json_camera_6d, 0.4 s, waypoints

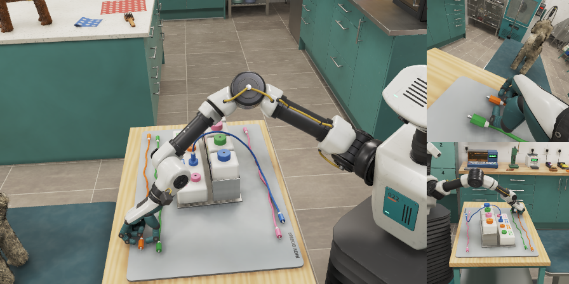R -199 284 1161, 4 96 27, -100 6 -4, 13, tips 17 27 106, 17 67 108, 7 43 74, -10 40 66, -22 39 59. Base. Camera 1741, -3 -82 -57
{"arm": {"position": [-0.199, 0.284, 1.161], "rotation": [0.054, 0.268, -0.962, -0.998, 0.056, -0.041], "gripper": 0.013, "thumb": [0.017, 0.027, 0.106], "index": [0.017, 0.067, 0.108], "middle": [0.007, 0.043, 0.074], "ring": [-0.010, 0.040, 0.066], "little": [-0.022, 0.039, 0.059]}, "base": [0.000, 0.000, 0.000]}

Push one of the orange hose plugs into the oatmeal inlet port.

{"arm": {"position": [-0.199, 0.286, 1.162], "rotation": [0.054, 0.268, -0.962, -0.998, 0.056, -0.040], "gripper": 0.005, "thumb": [0.018, 0.032, 0.106], "index": [0.018, 0.062, 0.108], "middle": [0.007, 0.043, 0.074], "ring": [-0.010, 0.040, 0.066], "little": [-0.021, 0.039, 0.059]}, "base": [0.000, 0.000, 0.000]}
